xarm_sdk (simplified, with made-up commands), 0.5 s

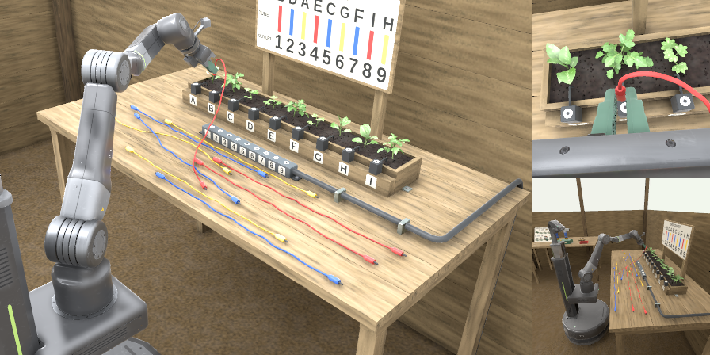R 759 293 166, 68 0 -74, -2 -100 -2, 10. Base. Camera -504 -1162 866, 63 59 -50, 70 -71 4
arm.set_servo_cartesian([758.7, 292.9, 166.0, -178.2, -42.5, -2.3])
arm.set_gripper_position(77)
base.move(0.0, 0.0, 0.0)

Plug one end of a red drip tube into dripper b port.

arm.set_servo_cartesian([758.0, 291.6, 140.3, -179.6, -44.2, 0.2])
arm.set_gripper_position(1)
base.move(0.0, -0.1, 0.0)
